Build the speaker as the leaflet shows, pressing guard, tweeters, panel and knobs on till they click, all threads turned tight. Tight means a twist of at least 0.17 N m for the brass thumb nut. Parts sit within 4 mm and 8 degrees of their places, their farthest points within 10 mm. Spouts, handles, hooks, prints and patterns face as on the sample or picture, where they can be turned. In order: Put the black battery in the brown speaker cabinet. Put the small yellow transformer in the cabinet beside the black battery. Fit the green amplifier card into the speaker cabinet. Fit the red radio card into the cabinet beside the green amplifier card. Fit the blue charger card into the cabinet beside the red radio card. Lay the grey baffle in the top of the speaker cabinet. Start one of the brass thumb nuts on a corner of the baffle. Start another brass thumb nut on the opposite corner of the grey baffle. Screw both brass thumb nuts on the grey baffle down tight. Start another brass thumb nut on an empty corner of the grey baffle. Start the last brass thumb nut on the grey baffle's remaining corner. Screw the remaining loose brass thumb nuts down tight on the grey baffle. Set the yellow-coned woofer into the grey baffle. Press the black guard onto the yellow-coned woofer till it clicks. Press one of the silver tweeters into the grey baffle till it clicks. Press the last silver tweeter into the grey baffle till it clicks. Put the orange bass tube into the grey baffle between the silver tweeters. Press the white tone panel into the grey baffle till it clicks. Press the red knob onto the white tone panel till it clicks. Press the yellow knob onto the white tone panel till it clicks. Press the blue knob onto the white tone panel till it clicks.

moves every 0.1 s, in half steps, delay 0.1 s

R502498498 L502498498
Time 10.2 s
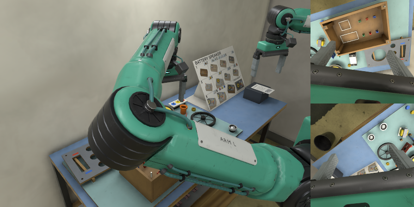C531 R609595466500600500405500469110e701553466 L504596411500600500405500468110e490552320

hold
L500498498
L496498496502498500500
L488496492504496500500
L482496490504494498500e496512486
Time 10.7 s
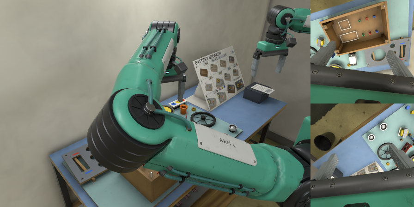C531 R609595466500600500405500469110e701553466 L502595410500600502406500467110e489554318

L478498488504492496500e496514484
L476500486506492496500e496518482
L470502486506490498500e494524478
L466504484506490496500e492530478
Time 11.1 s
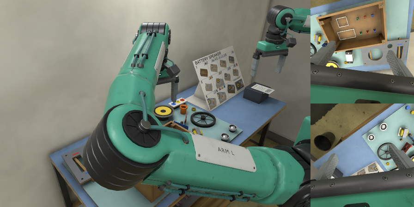C531 R609595466500600500405500469110e701553466 L496596408502600506408504461110e488559314

L464506484508490494500e490536478
L462510484508488494500e488542478
L462512484508488494500e488544480
L462516484508488494500e488548482
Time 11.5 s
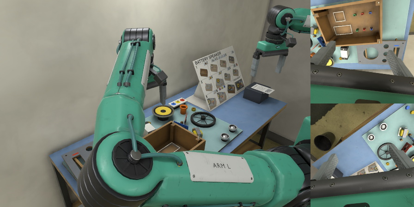C531 R609595466500600500405500469110e701553466 L488599405507599512412512454110e485568308

L462520488508490492500
L464526492508492490500
L468530498508492490500e484560498
L472532504506492492500e482564506
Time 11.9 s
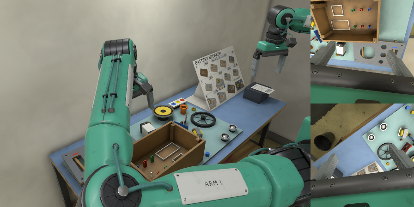C531 R609595466500600500405500469110e701553466 L479604403513597519416521449110e482581305

L476534512506494492500e480568516
L480536518506496490500e480566524
L486536526506498490500e480564530
L492534534504500492500e480562540
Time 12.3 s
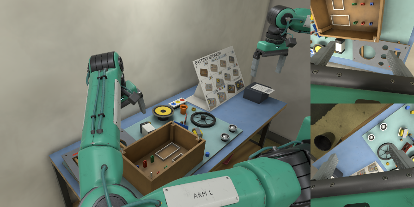C531 R609595466500600500405500469110e701553466 L474612407520595523420529448110e479594309

L498532544504504494500
L502528550e482554558
Re496498500 L508522556502506498500e484544564
L514516560502508500500e484534568
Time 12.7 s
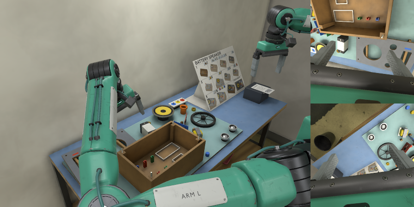C531 R609595466500600500405500469110e701552466 L474619418524594524420533451110e475604320

L518508568502510502500e485526578
L522502572500510504500e487512580
L524496568500508506500e491500576
L528488566500508508500e495498576
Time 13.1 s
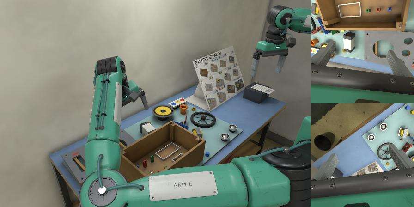C531 R609595466500600500405500469110e701553466 L478620433523595523415531457110e473607336

R504498498 L530484560498508510500e497488576
L532484556496508512500e500478570
Re496504500 L530482552496506512500e504470564
L530480546494502510500e506466558
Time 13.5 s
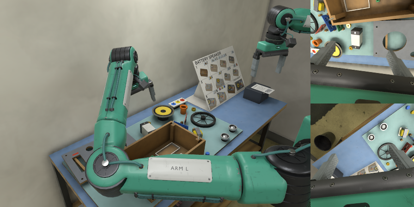C531 R609595466500600500405500469110e702552466 L484617446517597519411523461110e473603350

L528482538492500508500e508464556
L528484530490500508500e510460548
L524486522490498508500e510458542
L520484516490496508500e510458534
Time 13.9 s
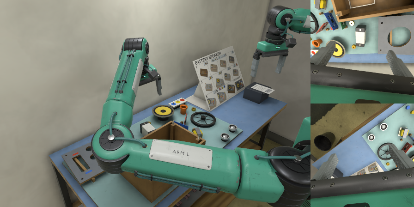C531 R609595467500600500405500469110e701553466 L489614453511599512410515459110e475595360

L516486512490494508500e510460530
L512488508490494508500e510466524
L510486508492494508500e510468520
L510488506492494506500e510470518
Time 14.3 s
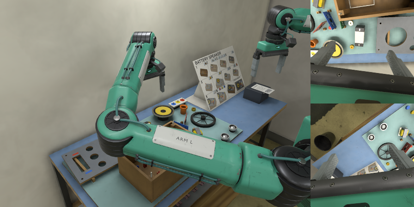C531 R609595466500600500405500469110e701552466 L492611455505600505411506454110e477587365

L506488502494494506500e510470516
L504488500494496506500e508478510
L504490500496496504500e508480514
L504492500498498504500
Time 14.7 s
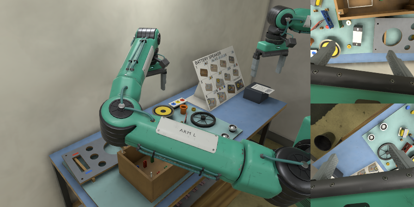C531 R609595466500600500405500469110e701552466 L492609456501600501413501451110e478581367

hold
L502496498498500502500
hold
hold
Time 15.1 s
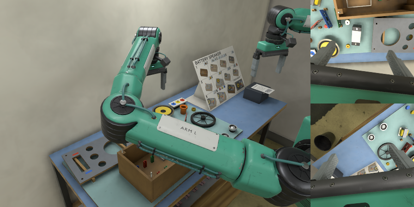C531 R609595466500600500405500469110e701552466 L492609456499600500413499450110e479580367

L504498498
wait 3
L504496498
L506494496
hold
hold
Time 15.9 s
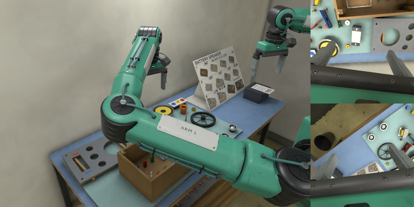C531 R609595466500600500405500469110e701552466 L493609456499600500413499450110e479580367

L502498500
L502500500502498500460
L502512502502498500460
L500528506500498500460
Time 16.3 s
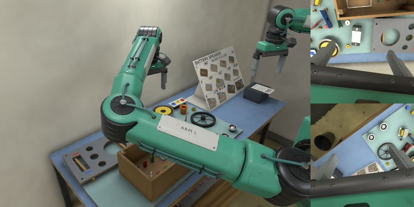C531 R609595466500600500405500469110e701552466 L493609456499600500414500450097e478581367

L498556516500496500475
L496580526e500522516
L496596528500496500500e500526518
L494598528e500532520
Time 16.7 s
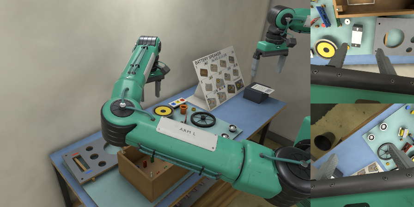C531 R609595466500600500405500469110e701552466 L491623460500600500415500448061e478586369

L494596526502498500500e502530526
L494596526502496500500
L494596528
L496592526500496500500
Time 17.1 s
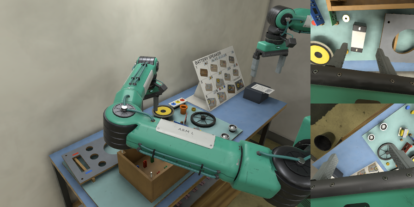C531 R609595466500600500405500469110e701552466 L489644467500600500416500446061e478592374

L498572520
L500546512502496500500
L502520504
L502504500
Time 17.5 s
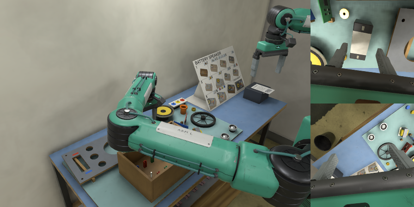C531 R609595467500600500405500469110e701552466 L489659471500600500417500444061e479597377

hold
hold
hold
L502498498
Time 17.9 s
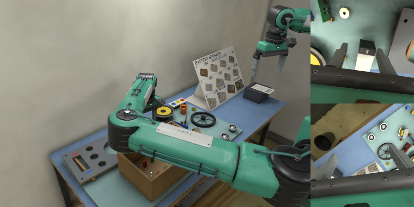C531 R609595466500600500405500469110e701552466 L489659471500600501417500444061e479597377

L498496502
L490496508
L478494520500502502500
L462492534e516494540
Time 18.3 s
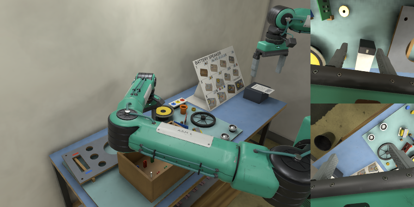C531 R609595466500600500405500469110e701552466 L487659472500600501417500444061e480597379

L458492538
L468494530498500502500
L480496516
hold
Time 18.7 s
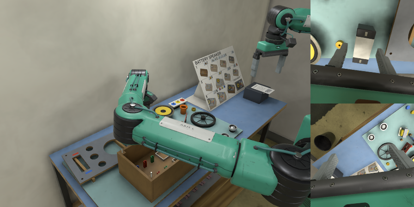C531 R609596466500600500405500469110e702552466 L479658479499600499417499445061e483597386

hold
hold
L502498500
hold
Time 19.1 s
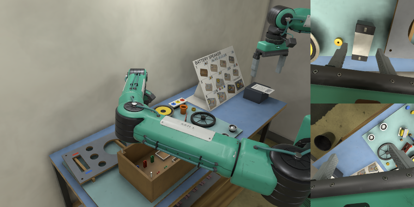C531 R609595466500600500405500469110e702552466 L478657479499600500417499445061e483597386

hold
L502506500502502500500
L502518500
L502534500
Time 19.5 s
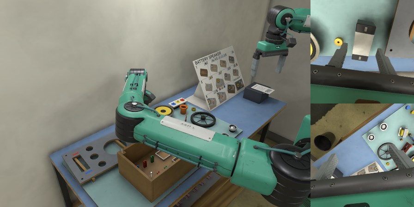C531 R609595466500600500405500469110e702552466 L478659480499600500416499445061e483598386

L502540500
L502536498
L502524498
L504514498
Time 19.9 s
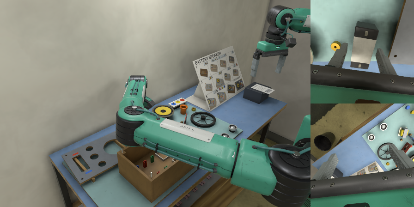C531 R609595466500600500405500469110e702552466 L478667480499600500416499445061e483601387

hold
L502498500
L502496500500500500460
L502498498500500500460
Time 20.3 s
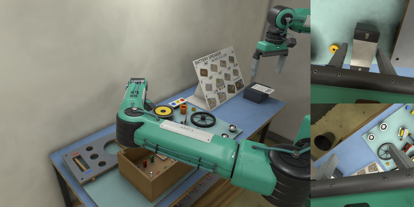C531 R609595466500600500405500469110e702552466 L478669480499600500416499445060e483602387

L502498498500500500460
L504498498500500500490
L504494498500502500490
L504480498500504500490
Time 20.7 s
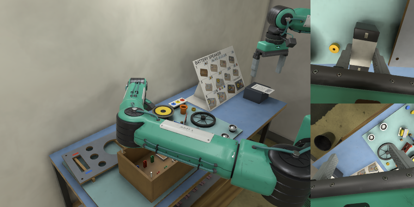C531 R609595466500600500405500469110e702552466 L478669480499600500416499446042e483602387

L504462498500508500500e504480504
L508438492500518500500
L514424486500530502500
L520416478500536500500
